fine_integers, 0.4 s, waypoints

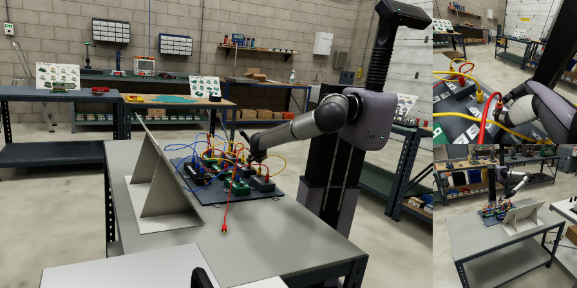R -59 -413 84, -55 -33 -77, -50 87 -1, 4, tips 14 27 104, 13 50 105, 6 38 54, -9 35 48. Base. Camera 1104 -745 503, -95 15 -29, 13 99 8
-5882,-41284,8362,6297,-23785,2473,375,1386,2738,10383,1350,4965,10514,586,3782,5447,-872,3537,4805,0,0,0

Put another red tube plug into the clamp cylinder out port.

-6181,-41386,8179,7464,-27772,1213,0,1478,3953,10082,1542,3752,10135,586,3782,5347,-872,3639,4794,-12,-1,1
